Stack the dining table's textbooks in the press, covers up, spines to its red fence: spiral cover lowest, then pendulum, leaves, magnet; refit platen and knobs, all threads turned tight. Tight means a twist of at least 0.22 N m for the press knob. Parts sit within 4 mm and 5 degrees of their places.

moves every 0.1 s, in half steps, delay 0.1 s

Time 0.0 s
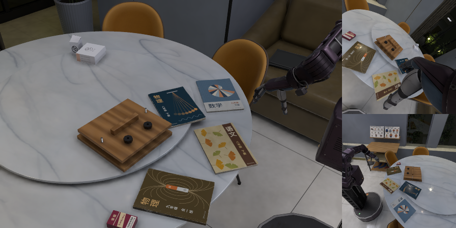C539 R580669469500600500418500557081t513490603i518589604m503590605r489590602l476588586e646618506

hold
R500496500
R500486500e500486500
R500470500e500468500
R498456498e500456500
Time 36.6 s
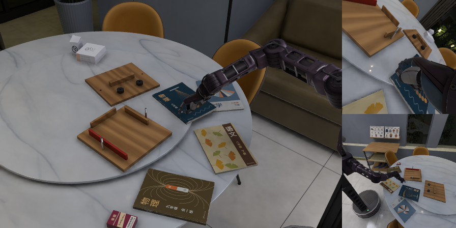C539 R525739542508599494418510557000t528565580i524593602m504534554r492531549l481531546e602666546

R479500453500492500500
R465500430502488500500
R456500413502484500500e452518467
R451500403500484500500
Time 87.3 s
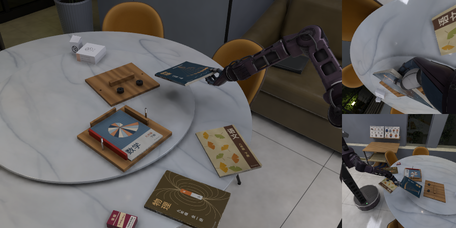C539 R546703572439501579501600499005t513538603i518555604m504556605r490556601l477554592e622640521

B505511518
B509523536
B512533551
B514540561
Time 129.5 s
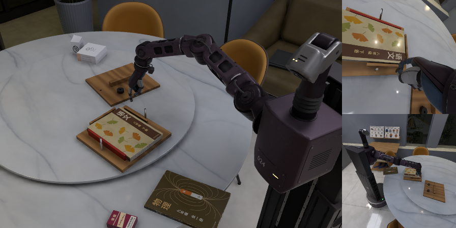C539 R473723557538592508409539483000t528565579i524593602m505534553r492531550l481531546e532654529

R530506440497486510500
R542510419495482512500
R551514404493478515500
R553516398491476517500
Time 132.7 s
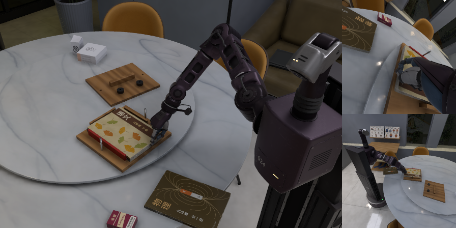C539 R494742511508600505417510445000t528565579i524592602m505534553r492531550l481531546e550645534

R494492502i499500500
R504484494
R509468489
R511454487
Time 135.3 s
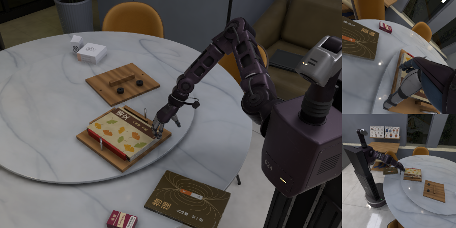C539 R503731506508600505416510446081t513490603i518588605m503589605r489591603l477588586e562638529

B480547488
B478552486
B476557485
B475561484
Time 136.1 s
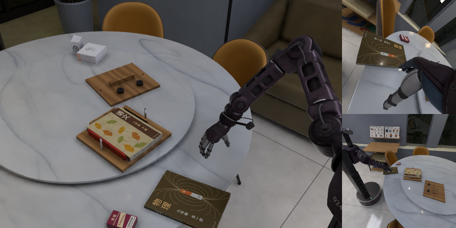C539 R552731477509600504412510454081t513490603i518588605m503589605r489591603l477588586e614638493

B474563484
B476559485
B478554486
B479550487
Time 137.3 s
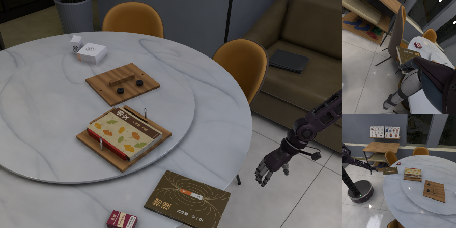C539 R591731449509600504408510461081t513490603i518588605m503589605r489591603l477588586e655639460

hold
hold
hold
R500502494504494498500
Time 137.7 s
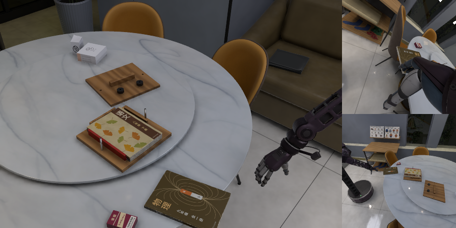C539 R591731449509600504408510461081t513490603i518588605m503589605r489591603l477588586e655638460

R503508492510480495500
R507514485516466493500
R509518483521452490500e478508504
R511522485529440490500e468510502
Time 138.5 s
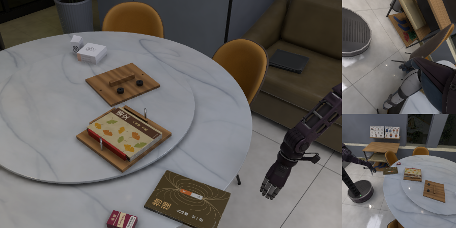C539 R594738447504590544456541420081t513490603i518588605m503589605r489591603l477588586e645640461

R474520508552408496500
R460514505554408500500e454526499
R448506500557412506500e454528497
R437498490553418512500e458530495
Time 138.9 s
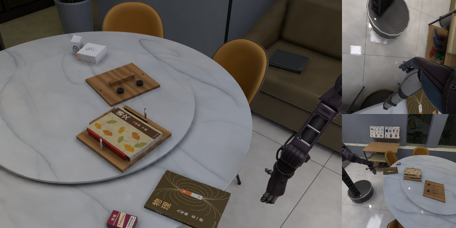C539 R587741450468568566509571430081t513490603i518587605m503589605r489591603l477588586e636645461

R432490481549426517500e464534495
R432484475546434521500e472534496
R438480468540444525500e476532496
R445476466534454526500
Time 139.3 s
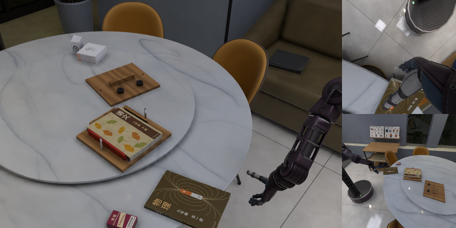C539 R572738446428539558525592469081t513490603i518587605m503589605r489591603l477588586e628652460

R455476465528464522500
R466478470521474519500
R476484478515482515500
R489490487507490510500
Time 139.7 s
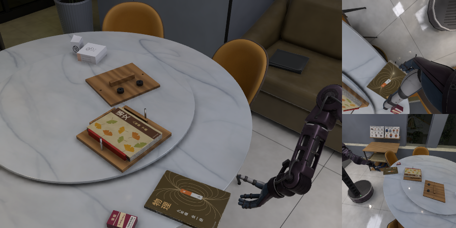C539 R562733439412518544516598491081t513490603i518587605m503589605r489591603l477588586e625658459

R498496494502496504500
R500498498
hold
hold
R500502498t500502500i500499500m500498500r500498500l500499501
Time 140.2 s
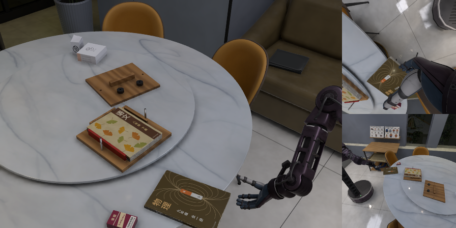C539 R561732438410515542513599493081t513490603i518587605m503589605r489591603l477588586e625659459

R502512498t500516501i500488500m500488500r500487500l500491505
R502524498502498500500t500516501i500489500m500487500
R502544498502498502500t500514500i500491499m500488500r500490499l500491504
R504560498502500504500t500512500i500490499m500488500r500490499l500489502
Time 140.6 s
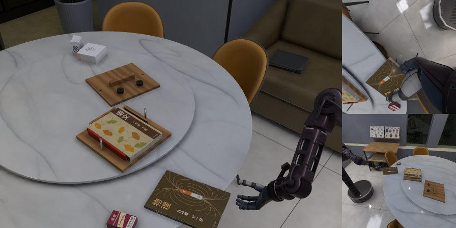C539 R561736438410514541513599494061t513504604i518576605m504578605r490579603l477580590e624661459

R508568495505500508500t500513500i500488500m500488500r500489500l500489501
R508568495505500512500t500505500i500488500m500488500r500488500l500488500
R510568495505500514500t500503500i500495500m500495500r500493500l500494500
R510562495507500514500t500502500i500497500m500496500r500495500l500496500
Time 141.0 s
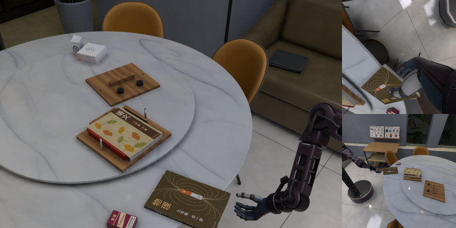C539 R562750438409507541507600497036t513515604i518563605m504564605r490565602l477565591e622673457

R508548493505500510500t500503500r500497500
R506532496502500506500i500498500
Rt501515497i500491499m500495499
R502504498t500506499i500497500m500498500r500499500
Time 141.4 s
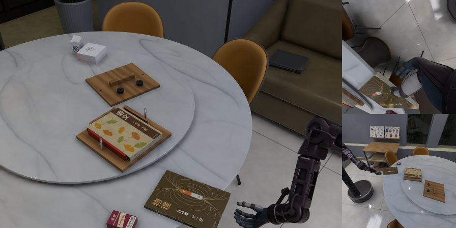C539 R564759437409500542500600500030t513518604i518560605m504561605r490562602l477563591e622684454

Rt500498500i500502500m500501500
hold
Rm500501500
R496498500
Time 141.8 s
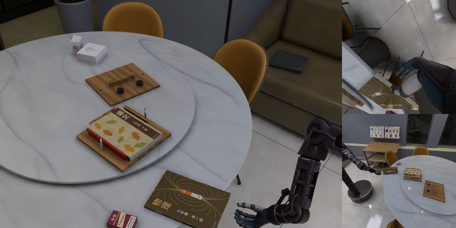C539 R564759437409500542500600500028t513520604i518560605m504561605r490561602l477563591e622684454

R490498503
R480500507
R469500512
R461498517
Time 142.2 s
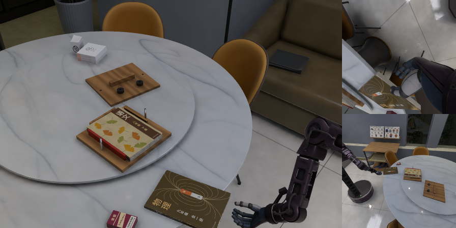C539 R561759439409500542500600500030t513519604i518561605m504560605r490561602l477563591e622684454

R457498519
R457498519
R459498517
R467498512
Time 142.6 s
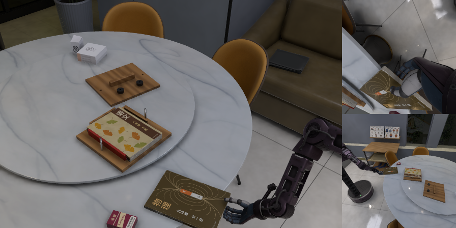C539 R552759443409500542500600500030t513518604i518561605m504560605r490561602l477563591e620684453

R475498510
R486498505
hold
R500500498
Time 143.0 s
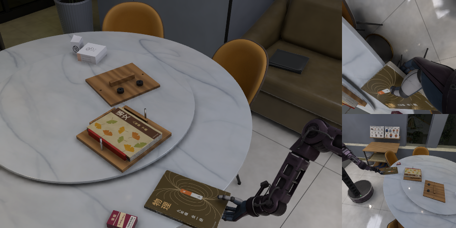C539 R548759445409500542500600500030t513518604i518561605m504560605r490561602l477563591e619685452

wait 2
Rt500504500i500496500m500496500r500495500l500494500
hold
Ri500496500m500496500r500495500l500495500
Rt500503500i500496500m500496500r500495500l500495500
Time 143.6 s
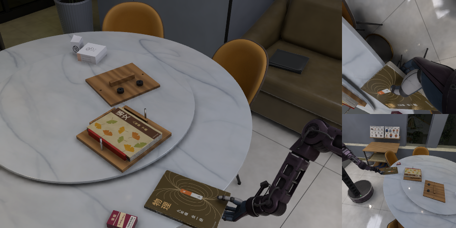C539 R548759445409500542500600500023t513522604i518557605m504557605r490557602l476558591e619685452

Ri500496500m500496500r500495500l500495500
Rt500503500i500496500m500496500r500495500l501495500
Rt500503500i500496500m500495500r500499500l501495500
Rt500503500i500495500m499500500l500495500
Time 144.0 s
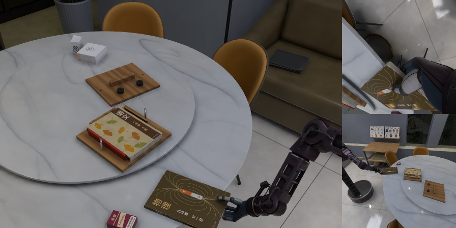C539 R548759445409501542501600500016t513524604i518553605m504553605r489552603l477552592e619685452

Rt500503500i500501500m500501500r500501500l500501500
Rt499503501i500501500r500501500l500502500
Rt499503501
Rt500504500
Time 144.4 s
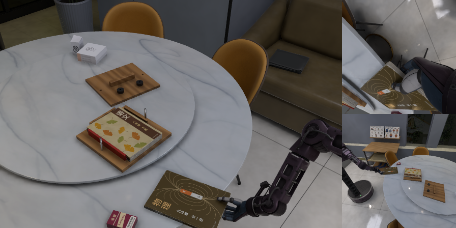C539 R548759445409500542500600500013t513528605i518553606m503554605r489553602l477553592e619685452

Rt500506500
Rt500506500
Rt501508497i500495498m500497499r500498499l500499500
Rt503522489i499486495m500493497r500496499l500498500
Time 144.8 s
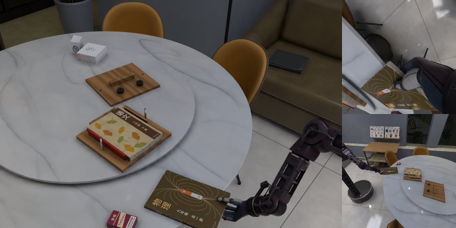C539 R548759445409500542500600500010t512531606i518553606m504554606r489554602l477553592e619685452

Rt505534479i499479491m500489495r500494498l501497499
Rt506536477i499479491m500489495l501496499
R502496498r501494498
R502488498l500498500
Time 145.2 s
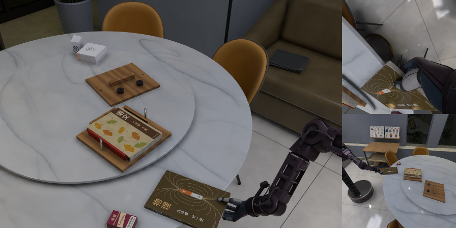C539 R548759445409500542500600500006t513533604i517551605m503552605r489552602l477552592e619685452

R500474498i502479491
R500452498500500502500l501497499
R500434498
R500420498
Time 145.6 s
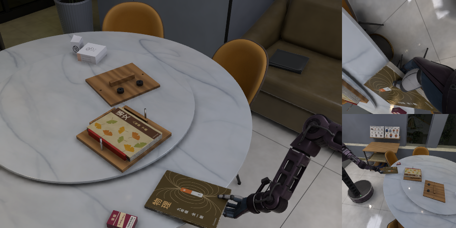C539 R548752445409500541501600501007t513533604i517552605m503552605r490552602l477551591e619681453

R500410500
R500404500
R500394498
R498388498
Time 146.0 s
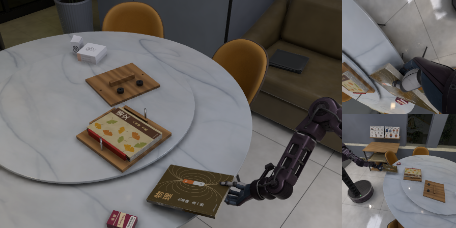C539 R548734445409502541502600500007t513532604i517551605m503552604r490551602l477549591e621668457

R498386498
R498388498
R500398498t504536477r500496499
R500420500
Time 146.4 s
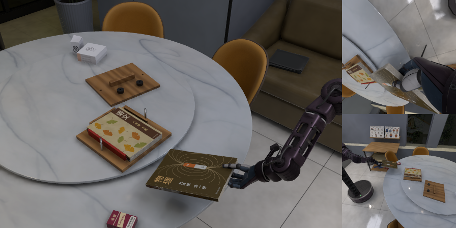C539 R548712445409502541502600500007t513532604i517551605m503552604r490551602l477549591e626653459

R498446498
R498472498
hold
hold
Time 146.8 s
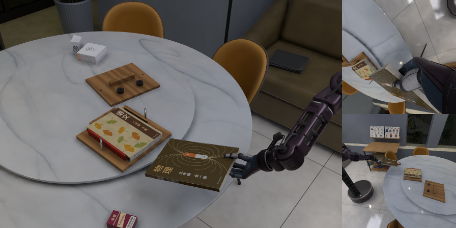C539 R548703445409501541502600500007t513532604i517551605m503552604r490552602l477549591e630645459

hold
hold
hold
R502494498500500506500
hold
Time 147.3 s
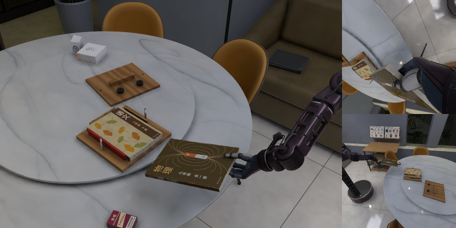C539 R548703445409501541501600500007t513532604i517551605m503552604r490552602l477549591e630645459

hold
hold
B501499500
B505495499
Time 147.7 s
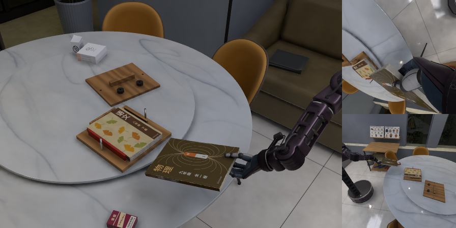C539 R548703445409500541500600500007t513532604i517551605m503552604r490552602l477549591e630645459

B513486497
B522475495
B531465493
B537458492
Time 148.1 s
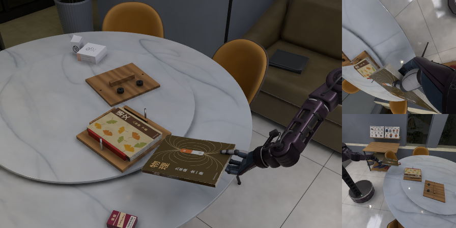C539 R543702449409500542500600500007t513532604i517551605m503552604r490552602l477549591e624645464

B540455491
B541454491
B540456491
B536460492
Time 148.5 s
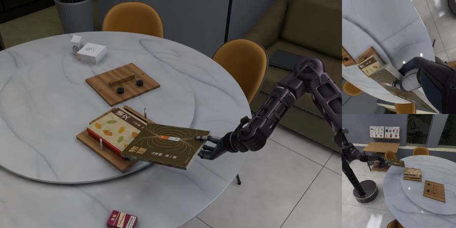C539 R523703467410501545501600500007t513532604i517551605m503552604r490552602l477549591e606645478

Rt504536477i500480492m501490497l499500500 B529467493
B521475495
B512486497
Ri503478490l501499500
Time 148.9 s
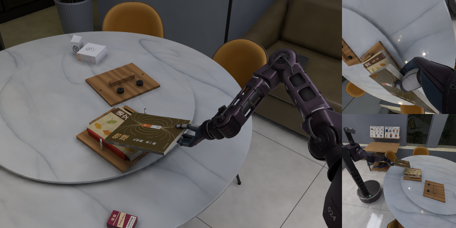C539 R508703480411501546501600500007t511532604i513552605m503553605r489552602l476550591e592645490

hold
hold
Ri498481492l500499500
hold
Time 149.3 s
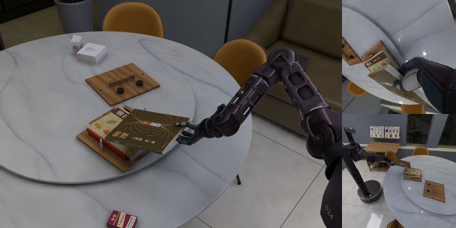C539 R509702480411500547500600500008t512532604i520551605m503553605r490552602l477550591e591645491

Ri496483493l499499500
hold
Rt505536477i497481492l499498500
Ri500479491m501489495
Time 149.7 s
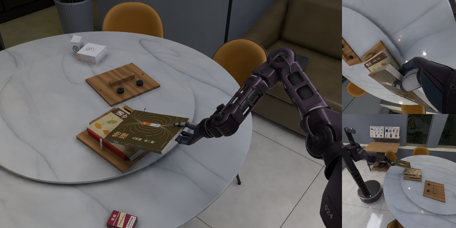C539 R508703481411500547500600500008t511532604i517552605m503553605r489552602l477550591e591645491

hold
Ri497481492l500497499
R498498504500502504500i499480491m500489496
R493500515500506504500
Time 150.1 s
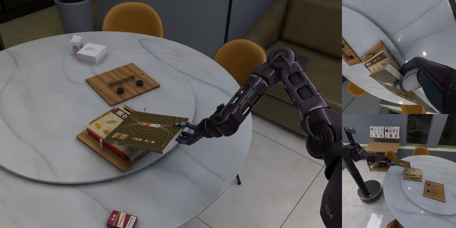C539 R508703481411500546500600500008t512532604i519552605m504553605r489552602l476549592e591645491

R484502531500512504500i492484493m500490496
R477504544500516504500
R476506552502518502500t507537477i493483493
R476506552502518502500i499479491m501489496
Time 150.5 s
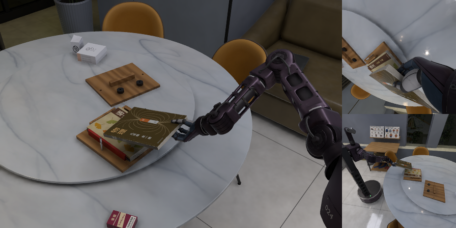C539 R505704487415500553500600500008t511532604i518552605m503553605r489552602l476549591e590647491

R481504539500514504500
R488502525500510504500
R495498512
hold
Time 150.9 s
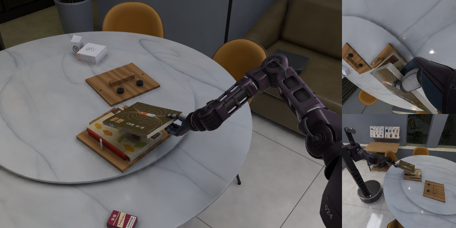C539 R501706497421500561500600500008t512532604i513552605m504553605r489551602l476548591e588651491

Rt505536478i504478491
hold
hold
R494504502
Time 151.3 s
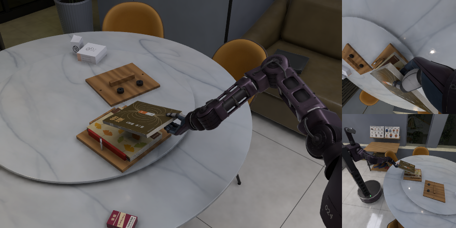C539 R501706497421500562500600500008t512533604i514552605m504553605r489551602l476548591e587651491

R487512511
R475526520502498502500
R466536529504498502500
R462542533504496502500t505535478i503477490l499500500
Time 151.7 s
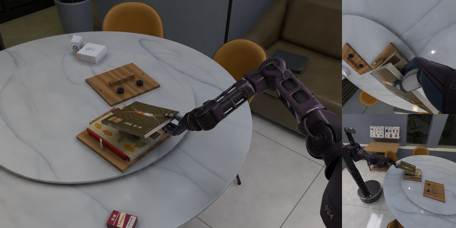C539 R498709500421500561500600500008t512533604i514553605m504553605r489551602l476548591e586655491

R464542533
R474532524502498502500
R483520513
R492508505
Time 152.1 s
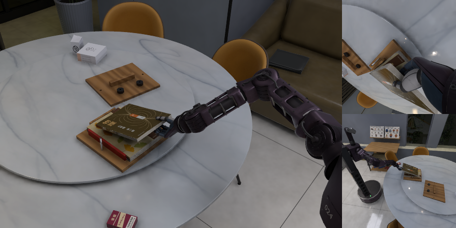C539 R491718507420500560501600501008t512533604i515553605m504553605r489552602l476548591e582664489

R498500500
hold
hold
hold
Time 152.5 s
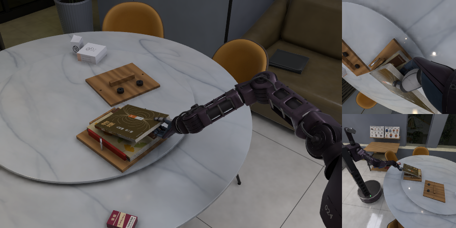C539 R490719508420500560502600501008t512533604i515553605m504553605r489552602l476548591e581666489

R500498498500498504500
R500500498
R500502500500498504500
R500504500
R500506498
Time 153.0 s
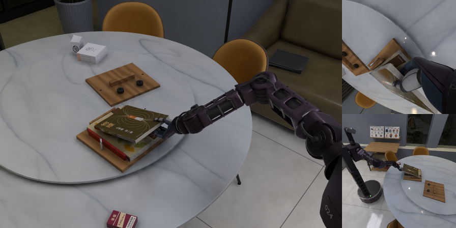C539 R489720508419500559501600501008t512533604i515553605m504553605r489552602l476548591e581666489

R500508498500500504500
R500510498
R502516496498500500500t504535479l500498500
R504524496496500496500
